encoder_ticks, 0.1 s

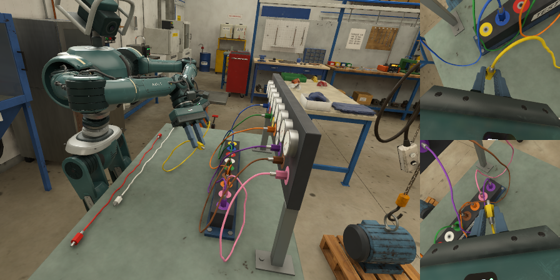R joints 102 48 -100 115 58 -98 104, 511 -272 219, 49 -43 -76, -65 -76 2, 19. L joints 90 34 -96 116 57 -83 43, 481 98 143, 50 3 -86, -58 -73 -36, 19. Torso joints 480. Base. Camera 633 -965 562, -11 90 -42, 99 15 7
3205,2593,910,3351,2703,934,3236,19,3074,2435,950,3373,2695,1106,2541,19,480,0,0,2048

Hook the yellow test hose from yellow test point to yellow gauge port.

3219,2512,930,3271,2718,988,3149,0,3047,2435,967,3346,2610,1147,2628,0,481,0,0,2048
